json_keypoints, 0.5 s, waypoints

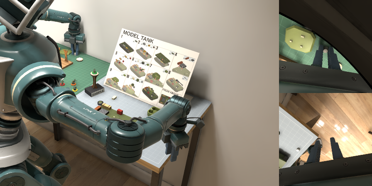R 420 -386 98, 0 -1 -100, -9 -100 1, 26. L 426 622 14, -1 0 -100, 78 -63 -1, 14. Base. Camera -118 -1010 888, 44 71 -56, 87 -48 7
{"right": {"points": [420.1, -384.6, 217.6, 422.6, -362.6, 97.4, 418.2, -408.9, 97.9]}, "left": {"points": [427.0, 622.1, 134.0, 439.2, 611.4, 13.9, 413.1, 632.7, 14.1]}, "base": [0.0, 0.0, 0.000]}

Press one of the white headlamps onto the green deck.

{"right": {"points": [420.6, -385.5, 217.8, 423.1, -363.6, 97.6, 418.7, -409.8, 98.0]}, "left": {"points": [427.4, 594.1, 161.8, 437.7, 585.5, 41.7, 415.7, 603.2, 41.9]}, "base": [-0.5, 0.2, 0.000]}
